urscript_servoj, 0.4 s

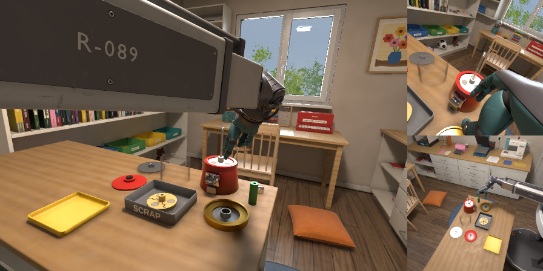R joints 23 85 93 37 -63 -35, 676 -132 187, -3 32 -95, 99 13 1, 43, tips 15 19 122, 24 77 123, 7 76 123, -9 31 78, -18 32 70. Torso joints 701. Base. Camera 82 -237 380, 93 28 -24, 30 -95 4
servoj([0.4029, 1.4830, 0.093, 0.6388, -1.0919, -0.6149])
rq_move(138)
set_thumb([0.015, 0.019, 0.122])
set_index([0.024, 0.077, 0.123])
set_middle([0.007, 0.076, 0.123])
set_ring([-0.009, 0.031, 0.078])
set_little([-0.018, 0.032, 0.070])
set_torso([0.701])
set_base([0.000, 0.000, 0.0000])

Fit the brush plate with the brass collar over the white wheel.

servoj([0.4600, 1.3230, 0.078, 0.7122, -1.0146, -0.7826])
set_ring([-0.009, 0.031, 0.077])
